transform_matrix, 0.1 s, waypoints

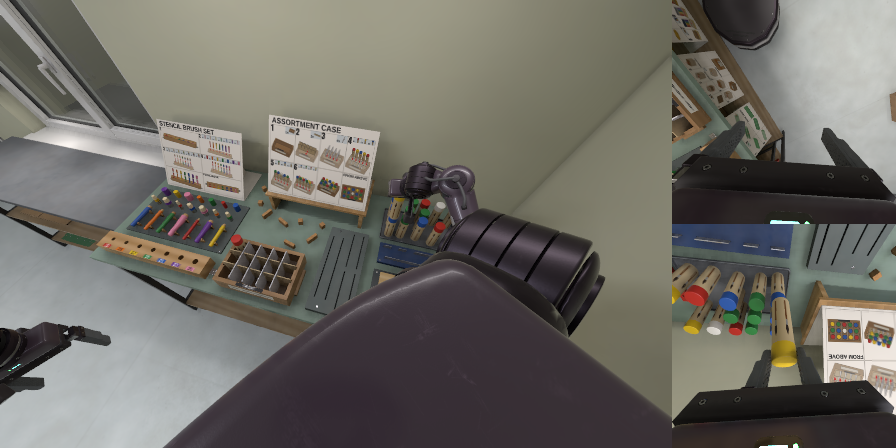R 365 -550 1072, 39 -40 -83, 71 70 0, 35. L 510 342 1068, 0 0 -100, 0 100 0, 110. Base. Head -41 54. Camera 110 -48 1633, 44 -38 -81, -65 -76 0
right matrix: -0.584 0.709 0.394 0.365 0.584 0.705 -0.403 -0.550 -0.564 -0.005 -0.826 1.072; gripper: 0.035
left matrix: -1.000 0.000 -0.002 0.510 0.000 1.000 -0.001 0.342 0.002 -0.001 -1.000 1.068; gripper: 0.110
base: 0.000 0.000 0.000
head: -0.711 0.948

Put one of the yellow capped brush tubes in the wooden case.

right matrix: -0.604 0.682 0.413 0.412 0.564 0.732 -0.383 -0.484 -0.563 0.002 -0.826 1.072; gripper: 0.031
left matrix: -1.000 0.000 -0.001 0.510 0.000 1.000 -0.002 0.342 0.001 -0.002 -1.000 1.068
head: -0.699 0.948
